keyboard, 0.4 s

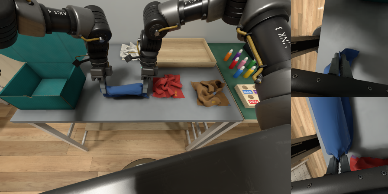R -3 443 352, -10 92 -38, -2 38 93, 7. L -190 444 349, -2 93 -38, -2 38 93, 6. Base. Head -14 55. Camera 514, 0 82 57, 100 0 0

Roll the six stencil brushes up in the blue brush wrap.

R> r1 s27 k6 e1 j1 x2 L> r1 s27 k6 x1
